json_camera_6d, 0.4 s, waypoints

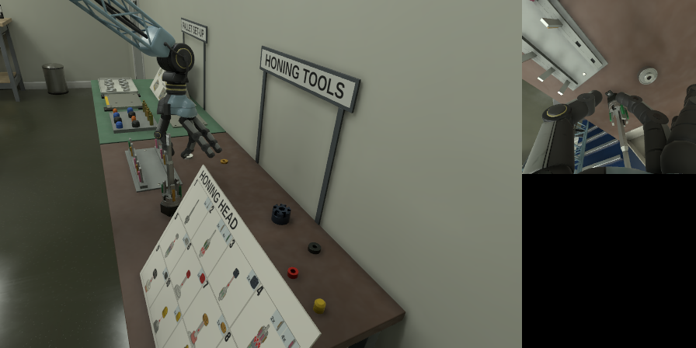R -265 -74 1007, -6 95 32, 97 13 -20, 23, tips 0 -24 176, 30 125 156, 0 22 178, -30 124 157. Camera 580, 9 -87 -48
{"arm": {"position": [-0.265, -0.074, 1.007], "rotation": [0.231, -0.294, 0.927, 0.971, 0.133, -0.200], "gripper": 0.023, "thumb": [0.000, -0.024, 0.176], "index": [0.030, 0.125, 0.156], "middle": [0.000, 0.022, 0.178], "ring": [-0.030, 0.124, 0.157]}}

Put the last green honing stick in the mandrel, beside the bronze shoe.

{"arm": {"position": [-0.324, -0.105, 1.064], "rotation": [-0.409, -0.319, 0.855, 0.912, -0.188, 0.366], "gripper": 0.023, "thumb": [0.000, -0.024, 0.176], "index": [0.030, 0.125, 0.157], "middle": [0.000, 0.023, 0.178], "ring": [-0.030, 0.124, 0.157]}}
